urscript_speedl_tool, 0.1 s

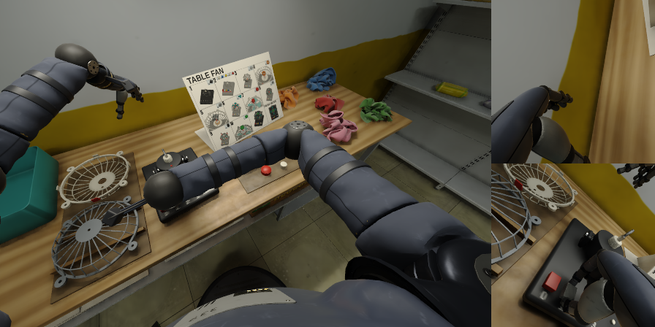R -225 465 236, -1 100 0, -57 -1 82, 9, tips 15 30 124, 15 63 125, 7 45 63, -10 42 56, -22 42 51. L -428 335 550, -33 94 7, -22 0 -98, 96, tips 15 12 123, 21 -106 124, 4 -106 125, -13 -107 122, -28 -104 102. Camera 511, 0 77 64, 100 0 0

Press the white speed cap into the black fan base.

speedl(in_tool([-0.005, 0.001, 0.019, -0.01, -0.02, -0.04]), a=5) # right
rq_move(255) # right
set_thumb([0.000, 0.000, 0.000]) # right
set_index([0.000, 0.000, 0.000]) # right
set_middle([0.000, 0.000, 0.000]) # right
set_ring([0.000, 0.000, 0.000]) # right
set_little([0.000, 0.000, 0.000]) # right
speedl(in_tool([0.000, 0.000, 0.000, 0.00, 0.00, 0.00]), a=5) # left
rq_move(0) # left
set_thumb([0.000, 0.000, 0.000]) # left
set_index([0.000, 0.000, 0.000]) # left
set_middle([0.000, 0.000, 0.000]) # left
set_ring([0.000, 0.000, 0.000]) # left
set_little([0.000, 0.000, 0.000]) # left
